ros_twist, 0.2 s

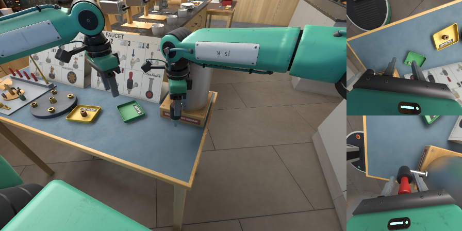R 525 197 149, 0 0 -100, 89 45 0, 53. L 451 399 211, 0 0 -100, 39 92 0, 43. Camera 131 36 508, 67 29 -69, 40 -92 0

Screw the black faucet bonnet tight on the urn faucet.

right_twist: {linear: {x: 0.000, y: 0.006, z: -0.005}, angular: {x: 0.03, y: -0.02, z: 2.07}}
right_gripper: {position: 0.053}
left_twist: {linear: {x: 0.003, y: 0.001, z: -0.001}, angular: {x: 0.00, y: 0.00, z: 0.00}}
left_gripper: {position: 0.043}
